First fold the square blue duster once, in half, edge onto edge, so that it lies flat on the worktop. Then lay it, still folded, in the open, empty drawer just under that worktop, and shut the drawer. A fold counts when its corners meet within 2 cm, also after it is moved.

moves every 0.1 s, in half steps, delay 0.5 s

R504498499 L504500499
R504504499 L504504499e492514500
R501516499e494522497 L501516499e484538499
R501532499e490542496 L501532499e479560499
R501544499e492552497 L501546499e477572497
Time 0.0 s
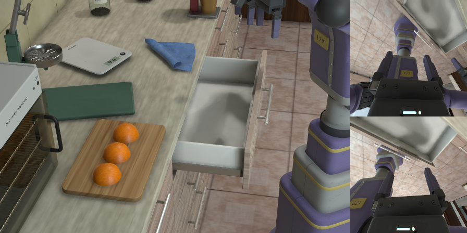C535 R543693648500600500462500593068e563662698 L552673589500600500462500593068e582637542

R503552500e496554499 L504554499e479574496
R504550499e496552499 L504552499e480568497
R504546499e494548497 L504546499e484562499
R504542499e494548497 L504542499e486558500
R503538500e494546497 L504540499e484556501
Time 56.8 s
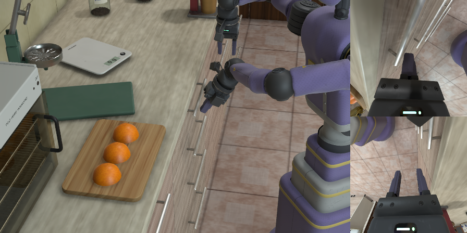C535 R533732666501600500402500521034e574693703 L512759625449585511586550509000e561703572

L556468474497500483500
L538480481497500489500
L521490490
hold
hold
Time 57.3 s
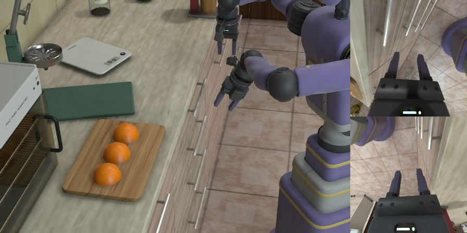C535 R533732666501600500402500521034e574693703 L529751618459591509591540508046e561697561

hold
hold
hold
hold
hold
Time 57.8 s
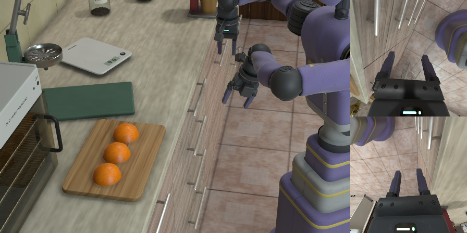C535 R533732666501600500402500521034e574693703 L535747615466594507594534507060e562693557

hold
L501498499
hold
hold
hold
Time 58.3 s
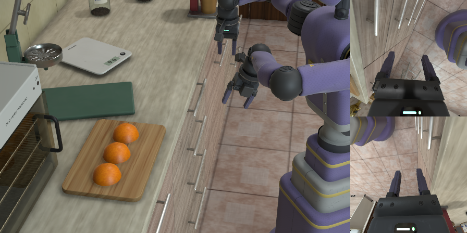C535 R533732666500600500402500521034e574693703 L535747615466594507594534507060e562693557

done
